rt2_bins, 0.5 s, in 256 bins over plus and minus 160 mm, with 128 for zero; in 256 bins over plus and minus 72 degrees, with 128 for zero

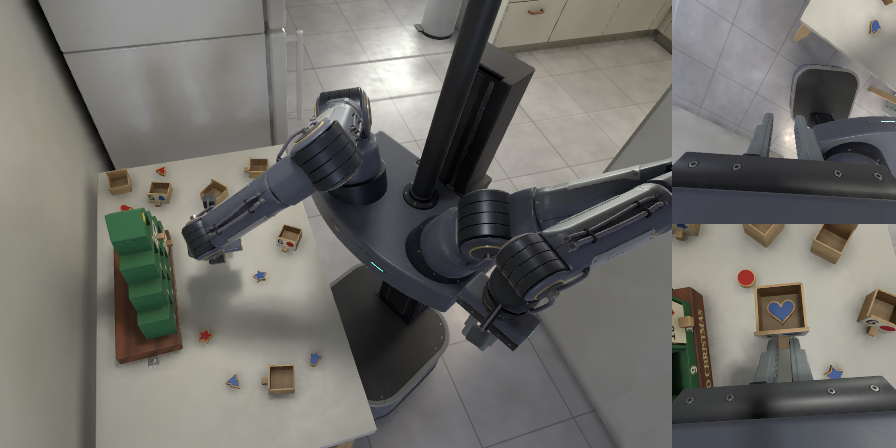R 401 -239 86, -30 -40 -87, -85 52 6, 13. L 236 323 294, 0 0 -100, 0 -100 0, 25. Base. Camera 661 361 1012, -45 -41 -80, -73 68 7

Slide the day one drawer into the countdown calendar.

0 133 133 165 131 132 173 238 128 128 128 128 128 128 197 128 128 128
